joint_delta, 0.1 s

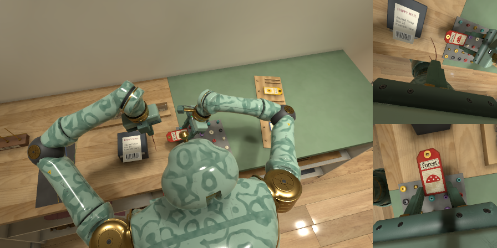R joints 91 38 -72 116 119 -96 15, 462 -61 102, -1 40 -92, 100 0 -1, 49. L joints 115 32 -67 114 -114 128 43, 417 87 259, -1 -17 -98, 1 -98 17, 0. Torso joints 208. Base. Camera 20 84 964, 48 -15 -86, -27 -96 2

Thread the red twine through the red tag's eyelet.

R500500500500500500500491 L497469503495497493528501 B500500500
